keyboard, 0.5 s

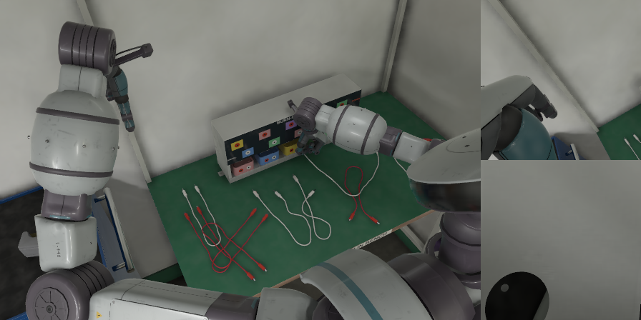R 156 1147 1090, -41 91 -8, 83 41 38, 0, tips 22 48 133, 29 66 135, 9 55 82. L -327 584 742, 0 100 0, 43 0 -90, 84, tips 22 14 152, 22 -126 154, 8 -55 93. Base. Camera 1190, -6 73 68, 100 8 0

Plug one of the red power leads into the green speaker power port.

R> r1 w1 z8 thumb 0 -12 3 index -2 13 4 middle 0 -1 7
